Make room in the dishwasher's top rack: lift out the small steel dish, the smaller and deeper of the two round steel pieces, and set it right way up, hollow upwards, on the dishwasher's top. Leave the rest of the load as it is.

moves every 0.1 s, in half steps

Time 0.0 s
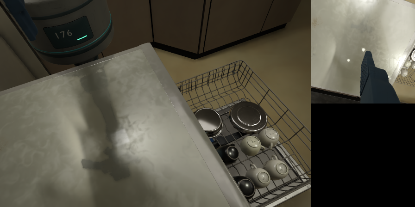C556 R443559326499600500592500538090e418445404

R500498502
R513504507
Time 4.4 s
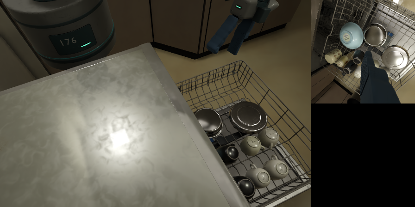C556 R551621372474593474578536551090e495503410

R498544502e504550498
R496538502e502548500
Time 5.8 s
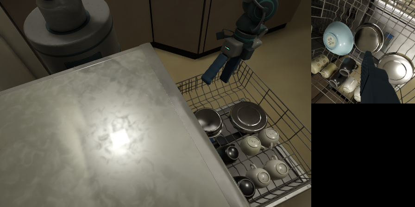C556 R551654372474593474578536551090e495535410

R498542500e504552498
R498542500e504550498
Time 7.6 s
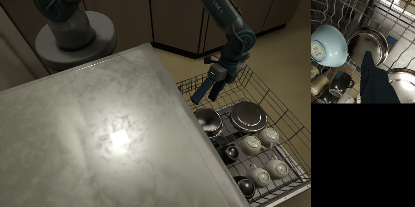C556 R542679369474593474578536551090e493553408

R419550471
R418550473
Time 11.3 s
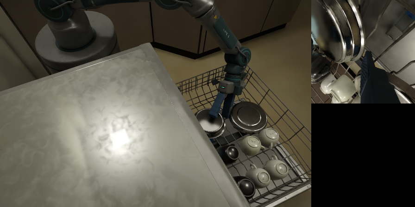C556 R562707366483575436572554544080e508589419

R490506495500496502500
R490500497
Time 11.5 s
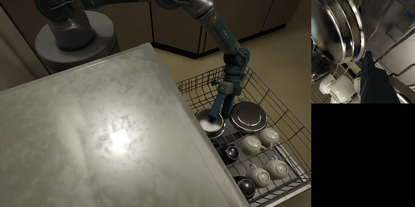C556 R562707365484575436571554545080e508589419

R490498495
R490496495
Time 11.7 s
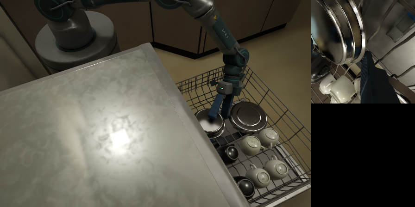C556 R561707365484575436571554545080e508589418

R492492497
R492488497500502502500
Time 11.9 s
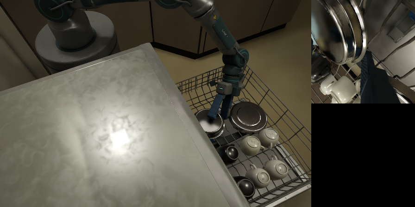C556 R560707365484575436571554545080e508588418

R492484499500502504500
R490482499499502506500
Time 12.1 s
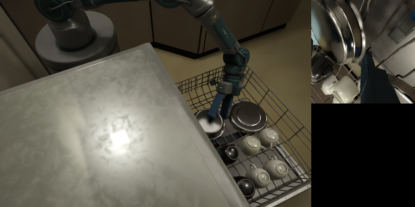C556 R560705364482574436570556544080e507588418

R488478499499500510496
R486476497500496514500
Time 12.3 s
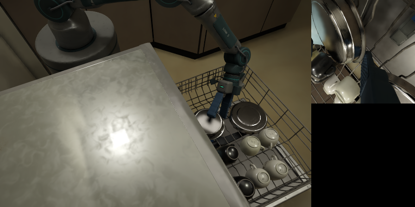C556 R559703364479573435568559544078e507587418

R484476496502494516492
R483474494504490519500
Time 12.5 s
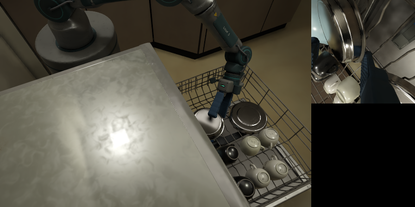C556 R557701364476573436563562547072e507586418

R481474492504484521494
R475474489504482523500
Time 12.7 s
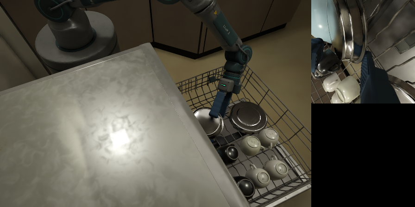C556 R555699363475572435555566552066e507584417

R471474489503482526492
R469472491503486528500
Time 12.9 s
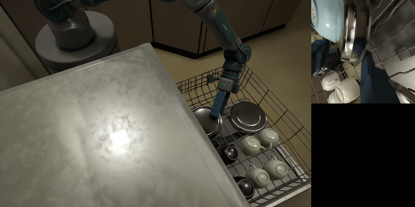C556 R552696362472570434544570556058e506582417

R470476495501490526500
R478484498498494516500
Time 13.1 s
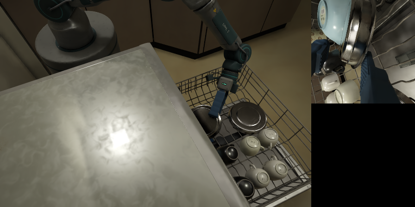C556 R549694361468567434536574557058e506581417

hold
R498496502
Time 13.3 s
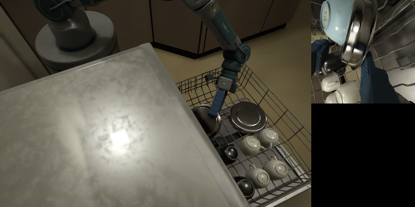C556 R549694361468567433535574557058e506581417

R500496502500500500460
R500496502500500500460
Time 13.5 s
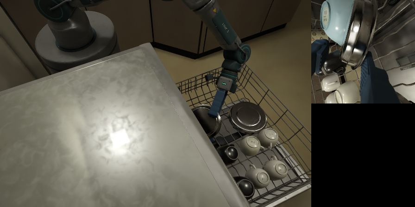C556 R549694361467567433535574557058e506581417

R498496502500500500460
R498498500500500500460
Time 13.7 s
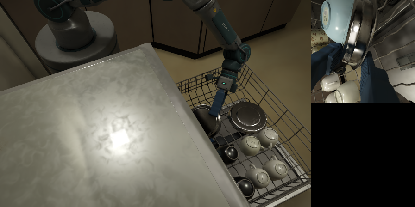C556 R549694361467567433535575557036e506581417

R498498500500500500463
hold
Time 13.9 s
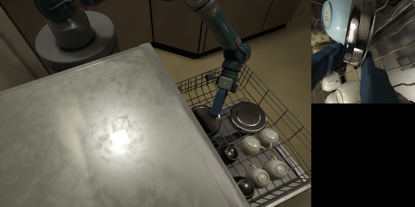C556 R549694361467566432534575557035e506581417

hold
hold
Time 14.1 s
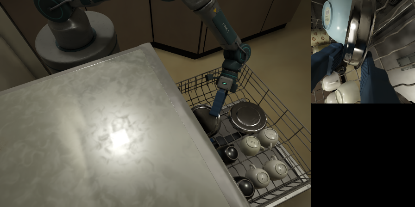C556 R549694361467566432534575556035e506581417

R503480508
R509458513
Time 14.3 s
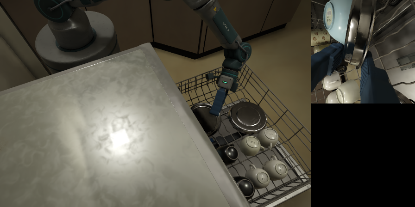C556 R550691362467566432534575557033e506581417

R512440515502502496500
R515430514503502494500
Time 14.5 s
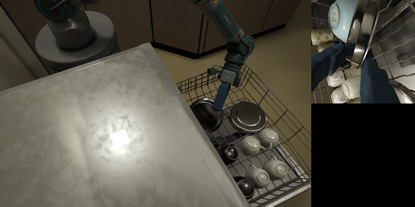C556 R551685363468567433536574557031e505576418

R520416516507502491500
R522404516509504487500
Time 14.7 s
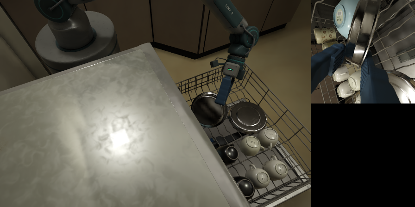C556 R554676365470570436539571559031e503569419

R524402517510504485500
R523406514510504485500
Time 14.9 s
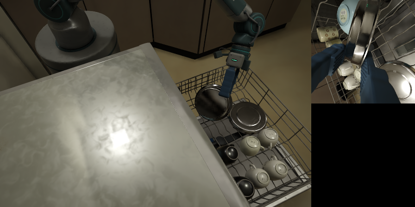C556 R557666367474574439544566561031e500561420

R517424512509504489500
R511446507507504493500
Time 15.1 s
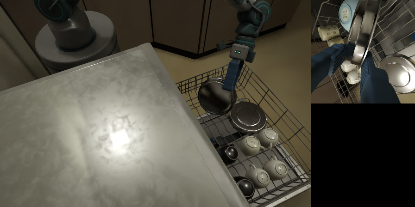C556 R558659368476578442547562563031e497555420

R506472505502502496500
hold
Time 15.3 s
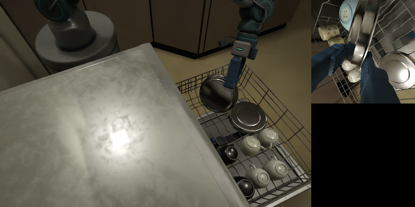C556 R559657368476578442548561563031e496554420

hold
hold
R500478504503502492500
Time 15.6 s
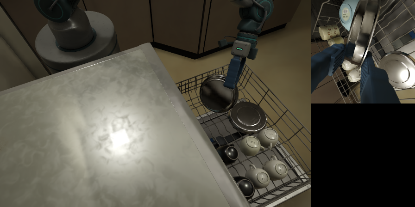C556 R559657368476578442548561563031e496553420

R499458506508506483500
R497436508513508473500
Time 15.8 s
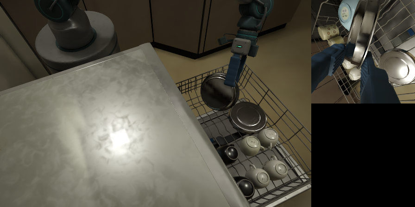C556 R559653369480581445553557563031e493549420

R497428508517510470500
R494424503518510468500
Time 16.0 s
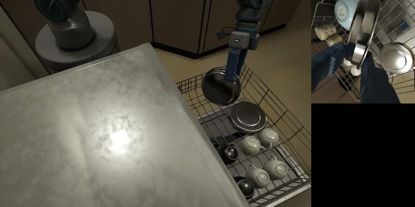C556 R559646369488586450561546564031e487541419

R488426497518510466500
R481426490518510466500
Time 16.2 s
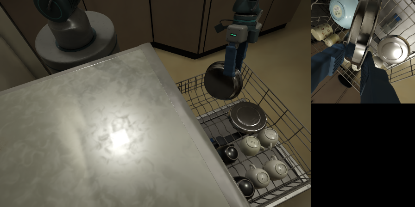C556 R558639369497590456568534565031e480532418

R474424483518510468500
R466426476518510468500
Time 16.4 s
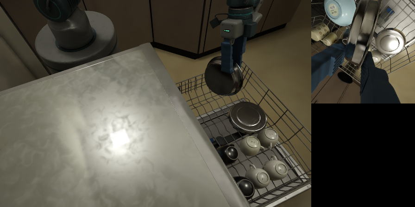C556 R556631367506592462574521564031e472525416

R461428472518510468500
R457428467518510466500
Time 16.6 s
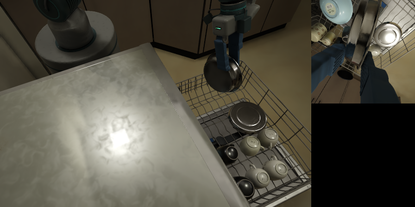C556 R552624364517593468578508562031e462519415

R453428465518510466500
R452428463518510468500
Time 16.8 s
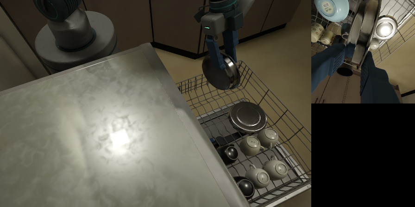C556 R547617360528592473580493559031e453513414

R450430460518510468500
R448434460518510468500
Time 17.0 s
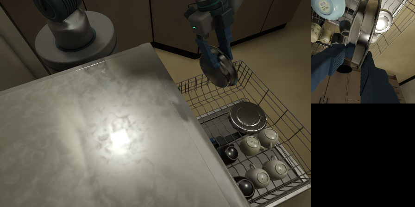C556 R542610356537590479581480556031e444509414

R444438458518510468500
R442446458516512467500
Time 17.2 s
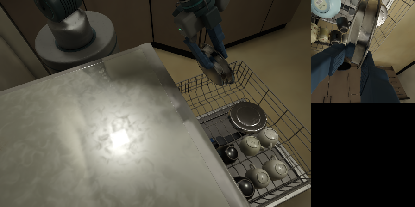C556 R537603352547586483579467551031e437507414

R438454455516512467500
R432462455518510466500
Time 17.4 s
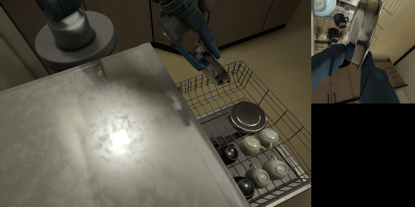C556 R531599347557581486577454545031e431505415

R427470452518510466500
R423480449518510466500
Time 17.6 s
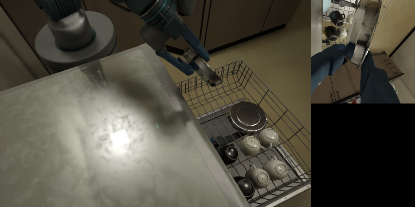C556 R523596342566574489572442539031e426504414

R419490447516510467500
R413500444516510467500
